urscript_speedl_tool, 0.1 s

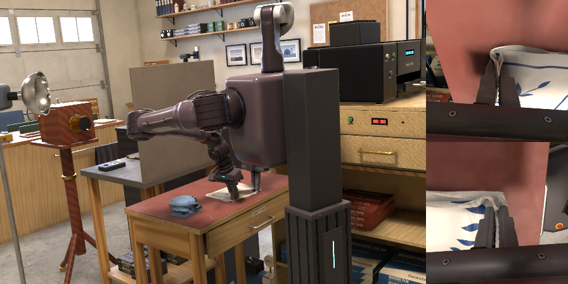R 133 549 1761, -4 100 -4, 75 1 -67, 4. L 41 549 1680, 23 94 26, -75 0 67, 4. Base. Camera 1372, -2 19 98, 100 8 0

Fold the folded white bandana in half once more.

speedl(in_tool([0.002, -0.003, 0.002, 0.00, 0.00, 0.00]), a=5) # right
rq_move(214) # right
speedl(in_tool([-0.001, 0.003, 0.002, 0.00, 0.00, 0.00]), a=5) # left
rq_move(209) # left
set_base([0.000, 0.000, 0.00])
